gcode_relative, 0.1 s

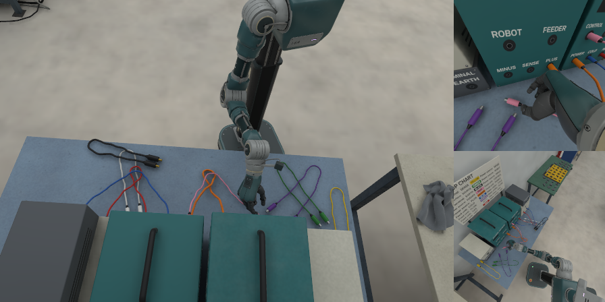R 588 -296 72, 46 30 -83, 55 -84 0, 18, tips 15 24 124, 15 70 126, 6 43 74, -10 40 66, -22 39 60. Base. Camera 854 -593 1108, -44 21 -87, 31 95 8

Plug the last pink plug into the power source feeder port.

G91 G1 X1.5 Y0.9 Z-3.0 A0.0 B0.0 C0.0 S17.5
